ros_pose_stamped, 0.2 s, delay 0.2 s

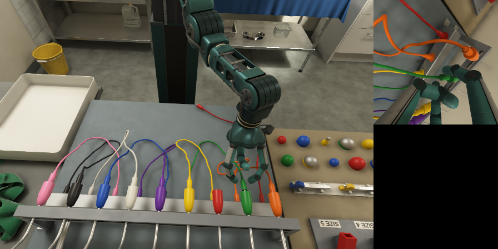R 631 224 992, 62 2 -78, 78 2 62, 35, tips 0 30 106, 21 12 152, -21 12 152. Base. Camera 877 67 1526, -61 0 -79, -3 100 3
pose: {position: {x: 0.6306, y: 0.2242, z: 0.9919}, orientation: {x: 0.658, y: 0.678, z: 0.236, w: 0.228}}
gripper: {position: 0.0353}
thumb: {thumb_x: 0.0000, thumb_y: 0.0295, thumb_z: 0.1059}
index: {index_x: 0.0210, index_y: 0.0121, index_z: 0.1519}
middle: {middle_x: -0.0208, middle_y: 0.0120, middle_z: 0.1522}
base: {forward: 0.0000, left: 0.0000, turn_left: 0.000}

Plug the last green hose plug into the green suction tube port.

pose: {position: {x: 0.6305, y: 0.2233, z: 0.9917}, orientation: {x: 0.658, y: 0.678, z: 0.236, w: 0.228}}
gripper: {position: 0.0127}
thumb: {thumb_x: 0.0000, thumb_y: 0.0294, thumb_z: 0.1060}
index: {index_x: -0.0092, index_y: -0.0047, index_z: 0.1353}
middle: {middle_x: 0.0086, middle_y: -0.0050, middle_z: 0.1359}
base: {forward: 0.0001, left: 0.0000, turn_left: 0.000}
